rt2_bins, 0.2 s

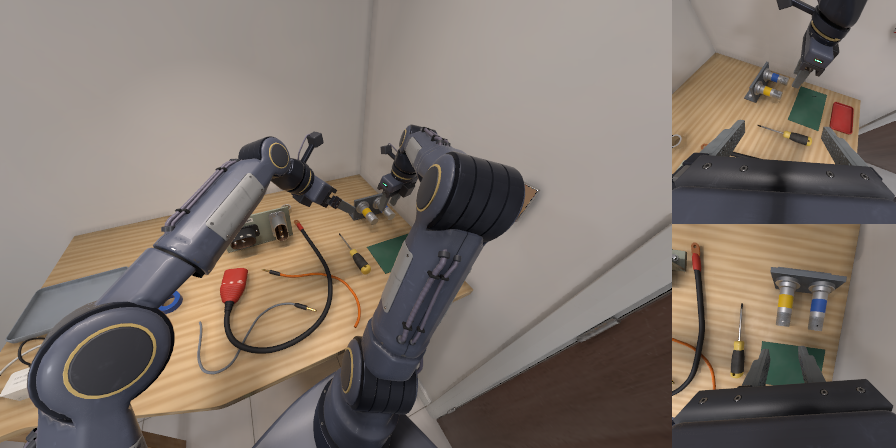R 311 -589 166, 24 -4 -97, -19 -98 0, 40. L 364 -401 257, -8 -71 -70, -99 10 0, 110. Camera 30 -63 594, 52 -53 -67, -72 -70 0

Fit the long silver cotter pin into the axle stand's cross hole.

0 124 128 133 128 128 128 162 128 128 128 128 128 128 0
